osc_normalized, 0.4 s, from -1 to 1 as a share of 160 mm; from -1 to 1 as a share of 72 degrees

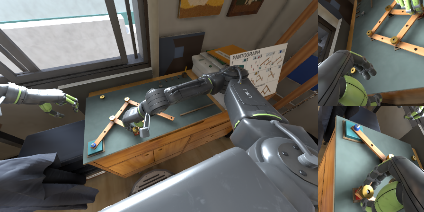R 348 -6 57, 0 0 -100, 52 86 0, 22, tips 15 25 124, 24 62 126, 6 62 126, -10 40 66, -22 39 59. L 488 244 133, 0 0 -100, -34 94 0, 36, tips 14 -22 124, 23 -73 126, 6 -72 125, -10 -40 66, -21 -39 60. Base. Head -21 51. Camera 94 -26 510, 58 -23 -78, -36 -93 0

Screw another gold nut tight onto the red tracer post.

[-0.002, -0.005, 0.000, -0.001, 0.000, -0.146, 0.95, 0.013, 0.146, -0.056, -0.012, -0.083, -0.032, -0.006, -0.076, -0.034, 0.001, 0.000, -0.024, 0.005, 0.000, -0.019, 0.000, 0.000, 0.000, 0.000, 0.000, 0.000, 0.26, 0.000, 0.000, 0.000, 0.000, 0.000, 0.000, 0.000, 0.000, 0.000, 0.000, 0.000, 0.000, 0.000, 0.000, 0.000, 0.000, 0.000, 0.000, 0.000, 0.000]
